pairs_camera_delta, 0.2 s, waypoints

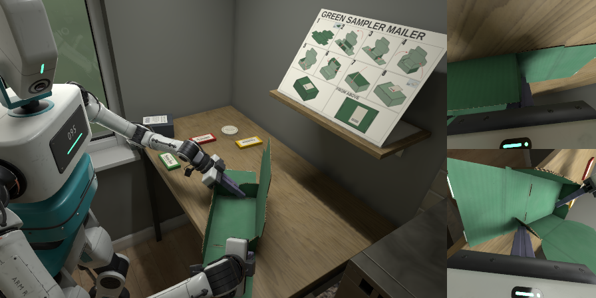R 73 309 862, 30 16 94, 9 -99 14, 0. L 66 166 1107, 72 61 32, 11 -55 83, 2. Base. Camera 775, 2 -83 -56

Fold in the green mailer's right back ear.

R: position x=-19 y=-21 z=+30 rotation rx=+0.3 ry=-0.1 rz=-0.3 | L: position x=+0 y=+1 z=+1 rotation rx=+0.2 ry=-1.0 rz=-0.5 grip=-2 | base forward=+0 left=+0 turn_left=+0.0
